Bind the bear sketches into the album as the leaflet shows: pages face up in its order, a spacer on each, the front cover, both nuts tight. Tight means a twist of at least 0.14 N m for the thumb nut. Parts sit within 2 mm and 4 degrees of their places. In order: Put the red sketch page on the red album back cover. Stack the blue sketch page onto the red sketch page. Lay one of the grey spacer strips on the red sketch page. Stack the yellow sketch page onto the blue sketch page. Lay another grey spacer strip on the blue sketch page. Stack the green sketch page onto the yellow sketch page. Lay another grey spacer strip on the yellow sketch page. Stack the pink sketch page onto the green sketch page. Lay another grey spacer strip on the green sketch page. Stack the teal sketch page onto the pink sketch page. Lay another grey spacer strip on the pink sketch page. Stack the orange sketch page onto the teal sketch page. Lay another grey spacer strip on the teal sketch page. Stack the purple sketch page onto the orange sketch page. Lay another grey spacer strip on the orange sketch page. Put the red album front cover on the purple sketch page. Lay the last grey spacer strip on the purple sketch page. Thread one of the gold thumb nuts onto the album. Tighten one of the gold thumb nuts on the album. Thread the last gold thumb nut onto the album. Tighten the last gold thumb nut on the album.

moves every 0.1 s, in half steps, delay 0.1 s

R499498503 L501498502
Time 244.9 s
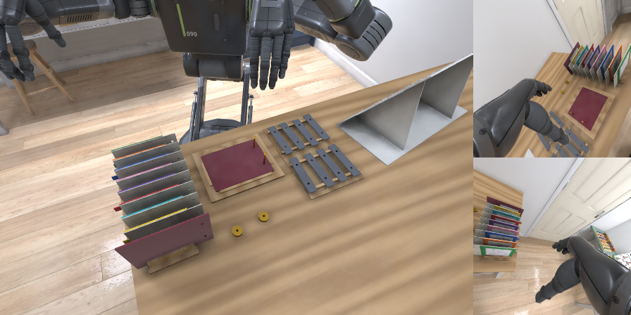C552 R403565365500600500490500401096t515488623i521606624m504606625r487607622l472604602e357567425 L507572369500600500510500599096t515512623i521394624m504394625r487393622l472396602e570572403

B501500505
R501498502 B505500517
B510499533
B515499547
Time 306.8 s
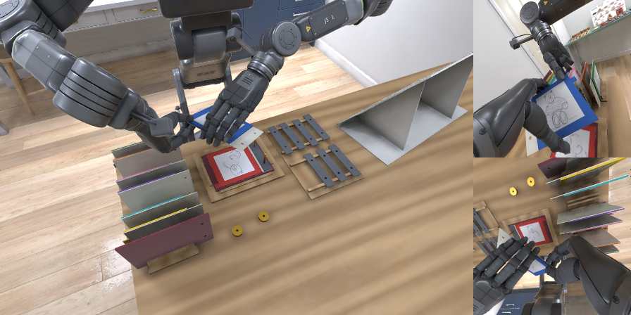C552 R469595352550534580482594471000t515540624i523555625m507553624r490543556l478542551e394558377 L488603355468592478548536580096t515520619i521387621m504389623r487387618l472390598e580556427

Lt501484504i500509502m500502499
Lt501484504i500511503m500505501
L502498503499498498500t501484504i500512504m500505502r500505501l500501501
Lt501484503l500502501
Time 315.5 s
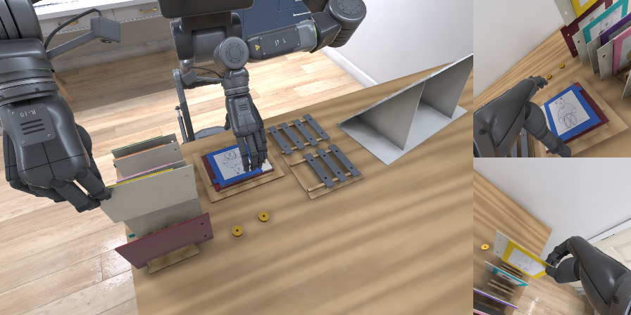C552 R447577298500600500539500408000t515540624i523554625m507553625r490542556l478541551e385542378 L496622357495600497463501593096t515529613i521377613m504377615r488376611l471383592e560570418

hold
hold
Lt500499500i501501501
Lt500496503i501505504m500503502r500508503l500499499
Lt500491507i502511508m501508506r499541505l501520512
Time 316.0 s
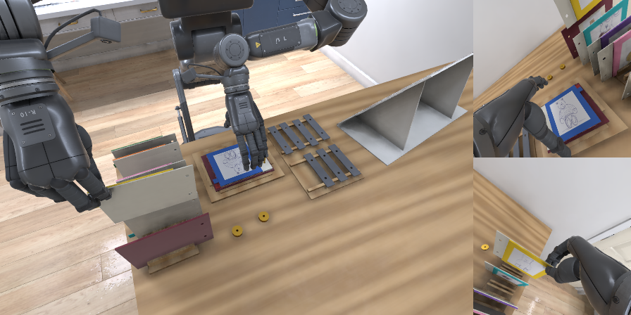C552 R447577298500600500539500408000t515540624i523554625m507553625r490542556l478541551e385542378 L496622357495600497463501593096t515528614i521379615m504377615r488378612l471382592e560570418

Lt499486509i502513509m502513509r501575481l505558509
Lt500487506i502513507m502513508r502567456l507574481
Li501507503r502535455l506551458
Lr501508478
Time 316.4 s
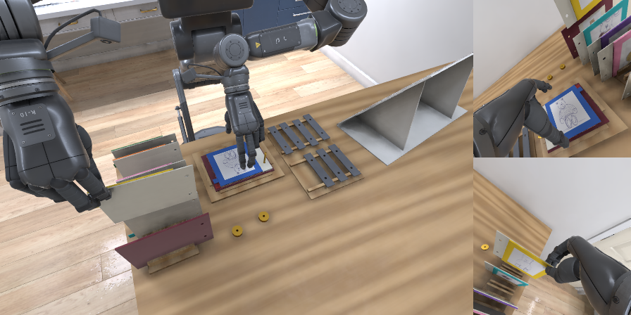C552 R447577298500600500539500408000t515540624i523554625m507553625r490542556l478541551e385542378 L496622357495600497463501593096t515513623i524394624m506392625r489459575l478460578e560570418

Ll500502482
Lm500501500r501500498l500500494
Ll500499497
Lr500500498
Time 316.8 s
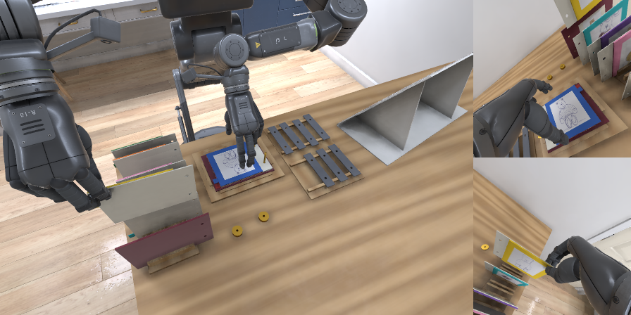C552 R447577298500600500539500408000t515540624i523554625m507553625r490542556l478541551e385542378 L496622357495600497463501593096t515512623i524394624m506394625r490460568l478461560e560570418

Lr500500498
Lr500500498l500500499
Lr500500498
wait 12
R501496509506504499500 L523496502500494500500t500490501i500510501m500506500
R500496519515510498500 L548496501500486500500t500484501i500516501m500511500
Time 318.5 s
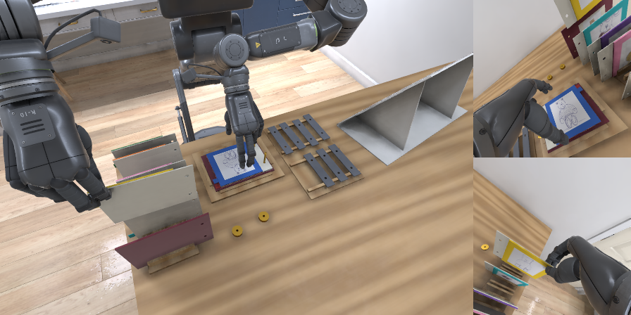C552 R446577299500600502538502407000t515540624i523554625m507553625r490542556l478541551e385542378 L497622357495600497462501592096t515509623i524397624m506395625r490460566l478461559e561570418

R498496527523514500500 L574496501502478499500t500484501i500515501m500513500
R497496533528518499500 L592494499501474497500t500486500i500513500m500512500e539490521
R494498536532522499500 L608494499501468497500t500486500i500513500m500512500e545486524
R494500539534524498500 L617494498501466497500t500487500i500512500m500512500e546488528
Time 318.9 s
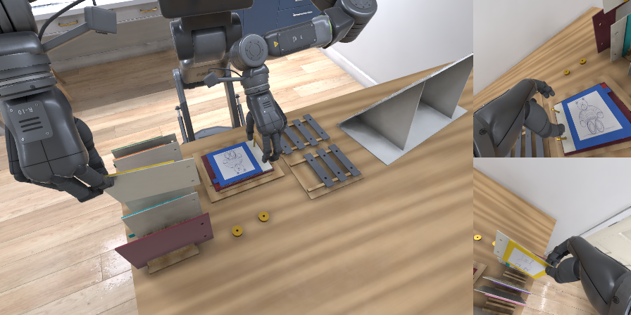C552 R446577306503598521526520405000t515540624i523554625m507553625r490542556l478541551e387540377 L516621356497600497445501583059t515489624i524418625m506412625r490460566l478461559e570569423

R493502542537524498500 L618494500502466496500t500488500i500512500m500512500e542490530
R493500542538524497500 L621494497502464496500t500491500i500506500m500512500e539488528
R493504542538524497500 L619494499502464496500t500499500i500505500m500511500e536488527
R493508542537524498500 L615494499502462496500t500498500i500503500m500505500
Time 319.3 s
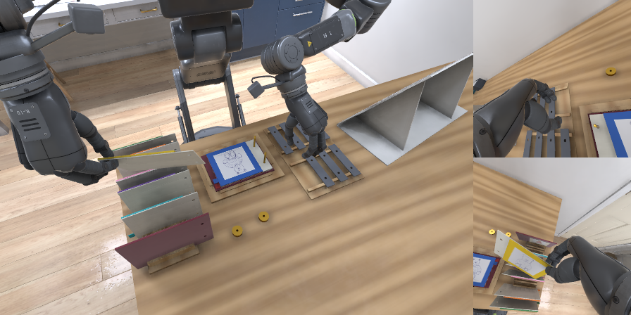C552 R444578315512588546510545411000t515540624i523554625m507553625r490542556l478541551e389540377 L541620355500600498425501567034t515477624i524428625m506428625r490460566l478461559e579566429

R493512542537524498500 L602494500501456497500t500500499i500501500m501500500
R493516542537522498500 L580498504501450497500t501492498i500503499m500502499r500500499l501500499
R492520543537524498500 L558498506501446497500t500501500i500499500m500501500r500499500l501500500
R490524544536524497500t502526488i498489495m499489494r500501499l500501499 L540498508501446497500t500495499i500503499m500504499r500500499
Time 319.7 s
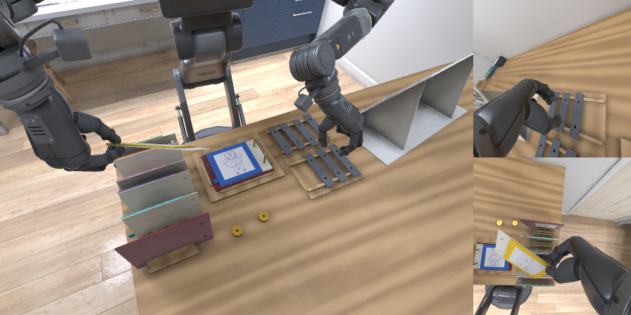C552 R444581325523573564496567426000t515540624i523554625m507553625r490542556l478541551e390542377 L559620356501600499407502536028t516474623i524431625m506430625r490460566l479461559e580567431

R489528542536524497500 L530498510499446498500t501488498i499507499m500507498r500500497l500500498e477502479
R490530544537522498500 L522498510500448500500t500501501i500500501m500500501r500500501l500500501
R490532544538524497500 L524500508500446500500t500501501i500499501m500500501r500500501l500500501
R492530543536524497500 L524502508500446500500t499508502i501496501m500496501
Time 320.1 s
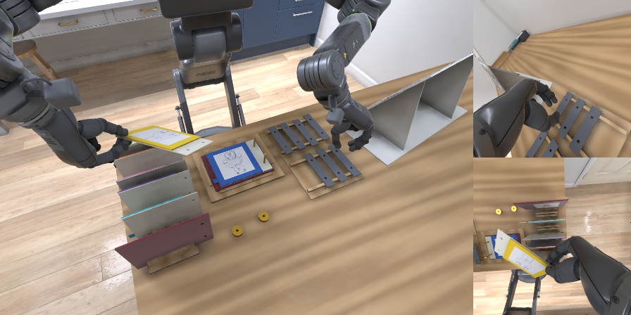C552 R442587334537553576486584448000t515540624i523554625m508553625r490543556l478542551e387548378 L565620357502600500400502497024t516471624i523433625m506433625r490460566l479461559e575568427

R494528539531520497500 L522504510500450500500
R495522534525516499500i498490496m497488494 L520508509500454500500
R495516526519512500500 L514524508502466499500t500501500
R497510518513508499500 L510536505500480500500
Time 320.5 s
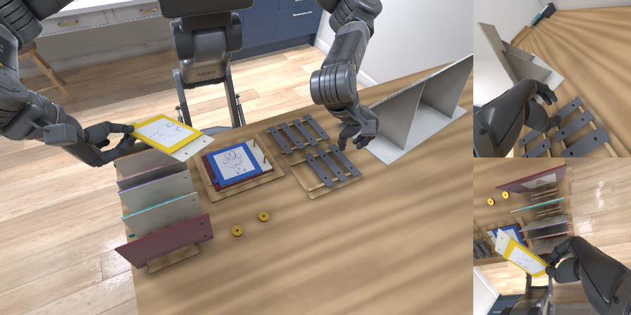C552 R441592341548537579482593467000t515540624i523554625m508553625r490543555l478542551e384552380 L569623358502600501407502464030t515475625i524431625m506431625r490460566l479461559e569570423

R499504510509504499500 L505526504499492498500
L502508503
L501500502500500500500
hold
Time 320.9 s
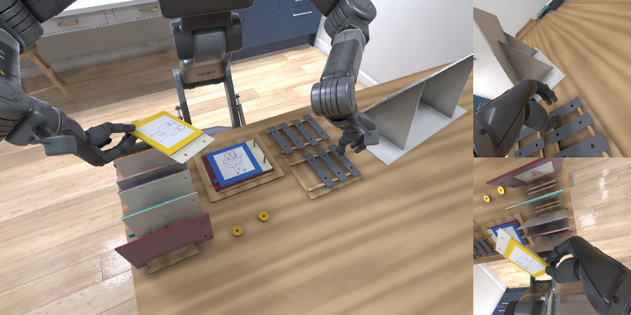C552 R441593342550534580482594472000t515540624i523554625m508553625r490543555l478542551e383553380 L570627359502600501408503461030t515475624i524431625m506430625r490460566l479461559e568572423

hold
L502512503
L506526506e498504501
L506532506
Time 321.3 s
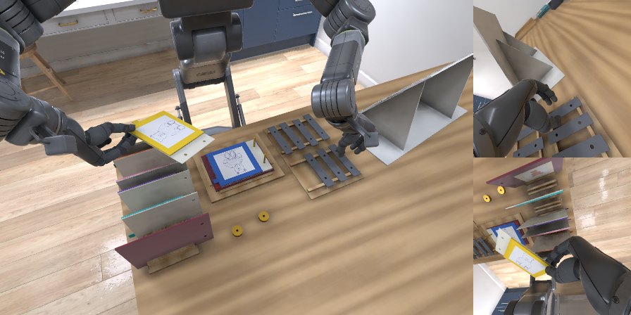C552 R441593342550534580482594472000t515540624i523554625m508553625r490543555l478542551e383553380 L570630359502600501408502461030t515475624i524431625m506430625r490460566l479461559e568572423

L505526504
L500522504
R500498504 L502518503
L505512504
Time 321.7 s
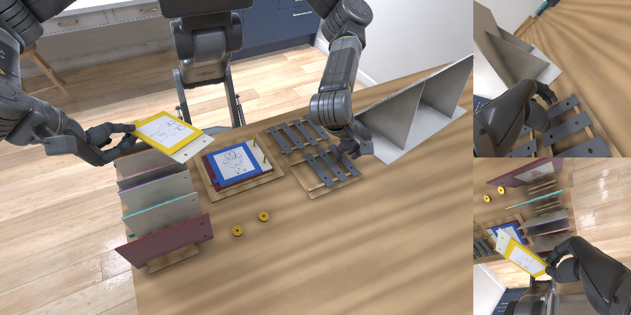C552 R441593342550534580482594471000t515540624i523554625m508553625r490543555l478542551e383553380 L571635359502600501408502461030t515475624i524431625m506430625r490460566l479461559e567574424

L505504504
L504502502
L501504502
L499504503
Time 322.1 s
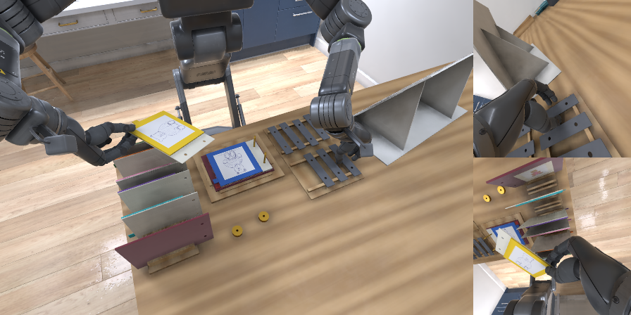C552 R441593342550534580482594471000t515540624i523554625m508553625r490543555l478542551e383553380 L571636359502600501408502461030t515475624i524431625m506430625r490460566l479461559e566575424

hold
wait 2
Lt500495500i500505500m500504500
hold
Lt500495500i500506500m500504500
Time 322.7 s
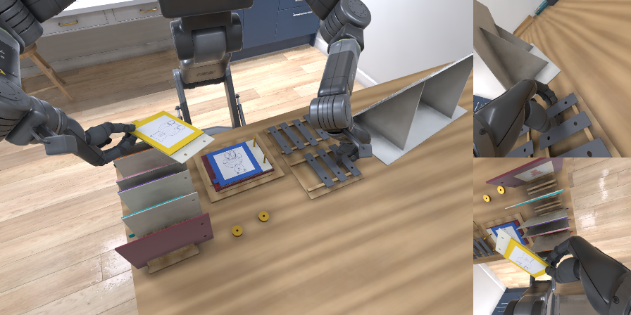C552 R441593342550534580482594471000t515540624i523554625m508553625r490543555l478542551e383553380 L571637359502600501408502461025t515473624i524434626m506433625r490460566l479461559e566575424

Lt500496500m500504500
Lt500496499i499502499m500501500
Lt501491497i499504498m500502498r500500498l500500498
Lt501487496i499506498m500504498r500500497
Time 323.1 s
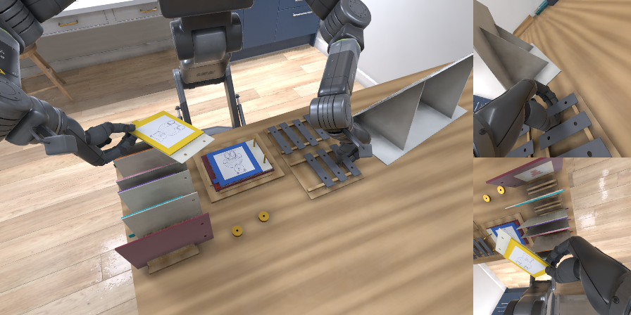C552 R441593342550534580482594471000t515540624i523554625m508553625r490543555l478542551e383553380 L571637359502600501408502461021t515471625i524436626m506435625r490460566l479461559e566575424

Lr500500497l501500497
Li499507498m500505498r500500497
Ll502501499
hold
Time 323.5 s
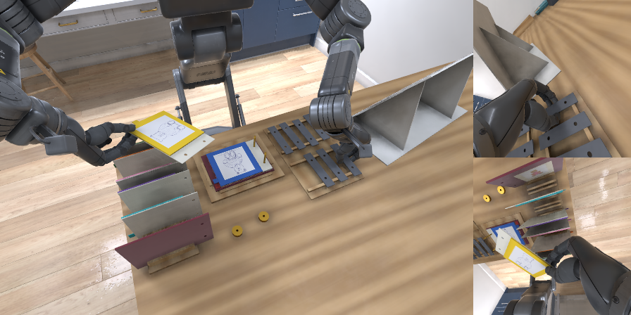C552 R441593342550534580482594471000t515540624i523554625m508553625r490543555l478542551e383553380 L571637359502600501408502461020t515470624i524436625m507435625r490460562l479461556e566575424

Ll501501500
Lm499505499
Ll501501501
hold
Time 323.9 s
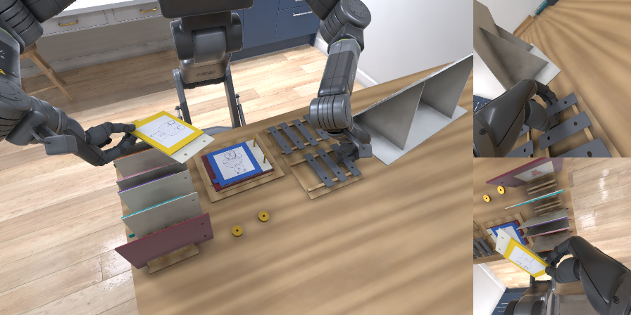C552 R441593342550534580482594471000t515540624i523554625m508553625r490543555l478542551e383553380 L571637359502600501408502461020t515470624i524436625m506435625r490460561l480462556e566575424

hold
hold
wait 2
L501474502
L501448502500502500500
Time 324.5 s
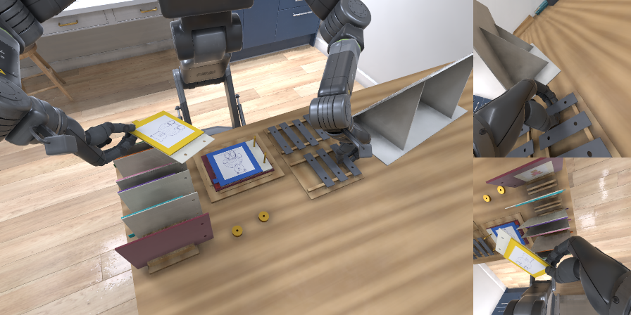C552 R441593342550534580482594471000t515540624i523554625m508553625r490543555l478542551e383553380 L571635359502600501408503461020t515470624i524436625m506435625r490460561l480463557e567574424

L498430501500510500500
L494428501500522500500
L487448499498540501500
L483472496500552500500e533482519
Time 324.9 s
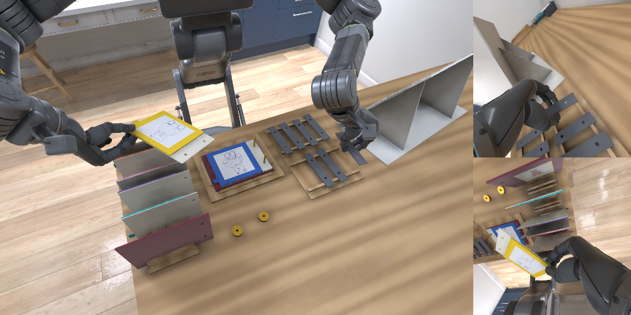C552 R441593342550534580482594471000t515540624i523554625m508553625r490543555l478542551e383553380 L569622359502600500403502477020t515470624i524436625m506435625r490460561l480463557e573570426

L481490496500558500500e532484520
L481496496500560500500e531488523
L479498497500560500500e532490525
Re500496500 L479496497500560500500
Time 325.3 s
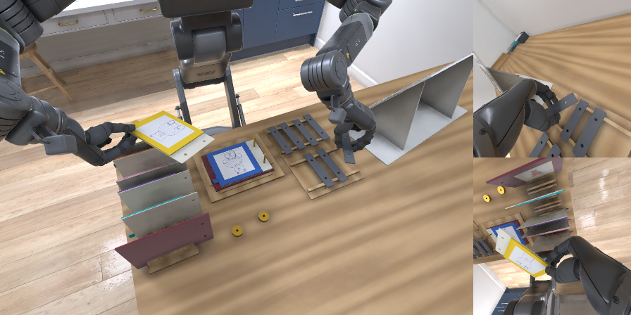C552 R441593342550534580482594471000t515540624i523554625m508553625r490543555l478542551e383553380 L565621357503600499402503520020t515470624i524436625m506435625r490460561l480463557e580567431

L481496496501560502500
L481496496501560502500
L479498497498560501500
L477498498498560501500
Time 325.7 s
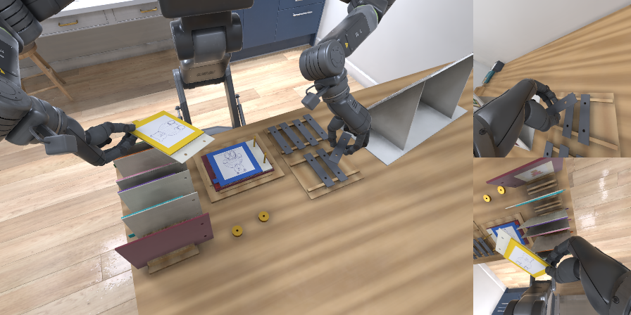C552 R441593342550534580482594471000t515540624i523554625m508553625r490543555l478542551e383553380 L560620356502600499421502561020t515470624i524436625m506435625r490460561l480463557e586565436

L475498501498558501500
L470498505498558501500e522488524
L463498509500558500500e521486522
L460498511500558500500e517488520
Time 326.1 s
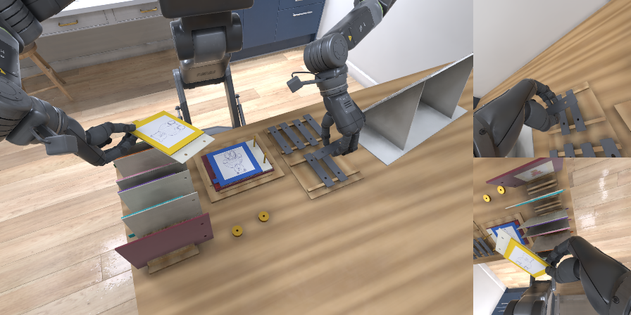C552 R441593342550534580482594471000t515540624i523554625m508553625r490543555l478542551e383553380 L554621356502600498454502589020t515470624i524436625m506435625r490460561l480463557e591563442

L456498513498560501500e514490519
L456500513499560503500
L455500514501560502500
L455500514500560500500
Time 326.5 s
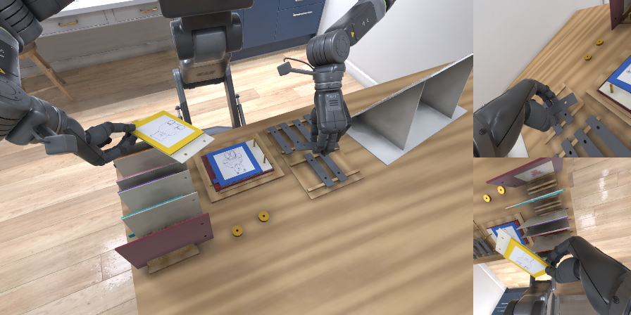C552 R441593342550534580482594471000t515540624i523554625m508553625r490543555l478542551e383553380 L544621359500600498497502600020t515470624i524436625m506435625r490460561l480463557e593561445

L456500513498558501500
L456500513498560501500
L457500515500560500500
L456500516500560500500
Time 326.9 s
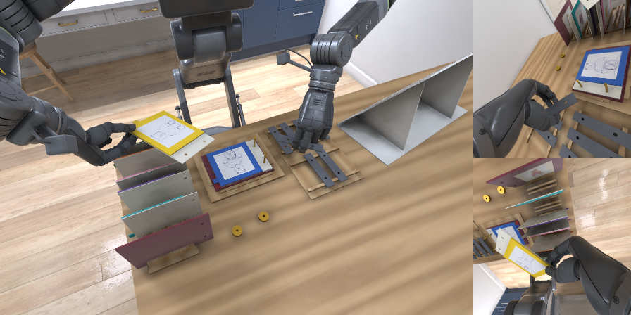C552 R441593342550534580482594471000t515540624i523554625m508553625r490543555l478542551e383553380 L534621362499600498540502592020t515470624i524436625m506435625r490460561l480463557e594558444

L455498514500560500500
L456498513500558500500
L456500513500558500500
L458500512501556502500e479504471
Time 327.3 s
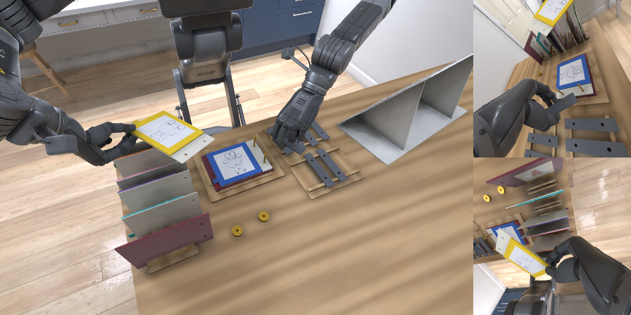C552 R441593342550534580482594471000t515540624i523554625m508553625r490543555l478542551e383553380 L525622364499600498574502567020t515470624i524436625m506435625r490460561l480463557e591558440

L465500512501548502500
L473498510498536501500
L481498507498526501500
L487498506500518500500
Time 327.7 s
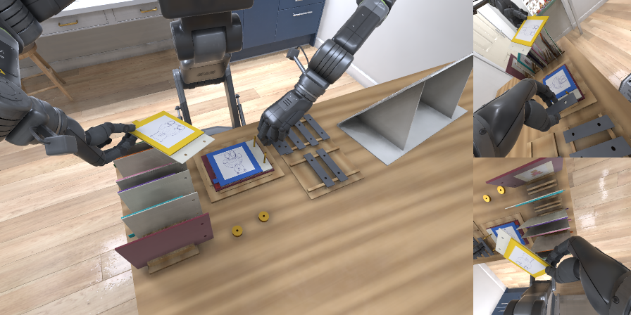C552 R441593342550534580482594471000t515540624i523554625m508553625r490543555l478542551e383553380 L519622366498600498590503543020t515470624i524436625m506435625r490460561l480463557e588559436

hold
L498498504500502500500
hold
hold
L489502497
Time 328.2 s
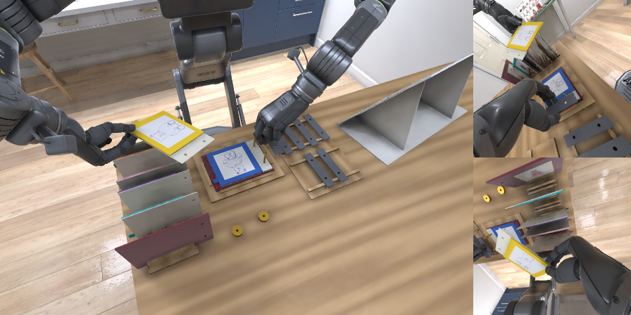C552 R441593342550534580482594471000t515540624i523554625m508553625r490543555l478542551e383553380 L518622366498600499592502539020t515470624i524436625m506435625r490460561l480463557e587560435

L477506493498498501500
L471506492497496502500
L474506493497496502500
L483506496
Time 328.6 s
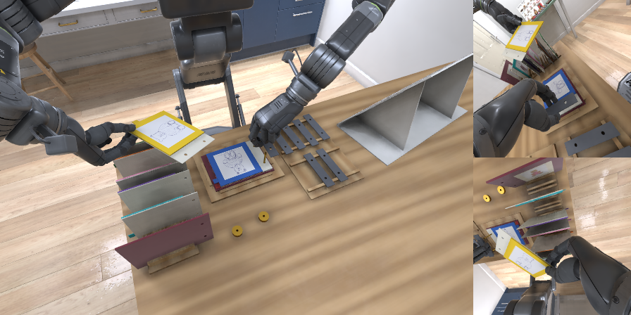C552 R441593342550534580482594471000t515540624i523554625m508553625r490543555l478542551e383553380 L513623364497600498591504541020t515470624i524436625m506435625r490460561l480463557e584561432

L496506500
L499506503
hold
hold
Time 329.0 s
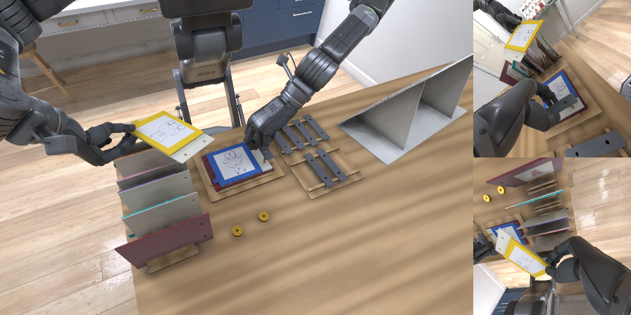C552 R441593342550534580482594471000t515540624i523554625m508553625r490543555l478542551e383553380 L511625364497600497591504541020t515470624i524436625m506435625r490460561l480463557e583562432

L501500502
hold
hold
L500494504497498499500
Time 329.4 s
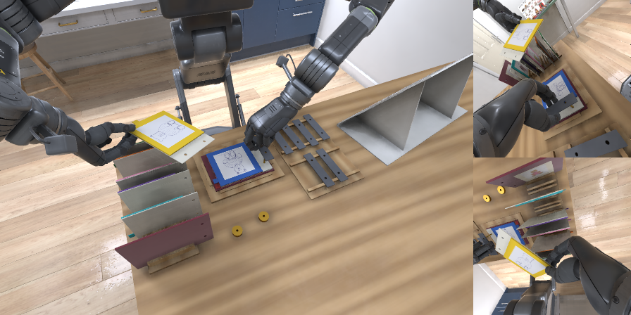C552 R441593342550534580482594471000t515540624i523554625m508553625r490543555l478542551e383553380 L511625364497600497591504541020t515470624i524436625m506435625r490460561l480463557e583562432

hold
L499496503497500499500
hold
L500500504
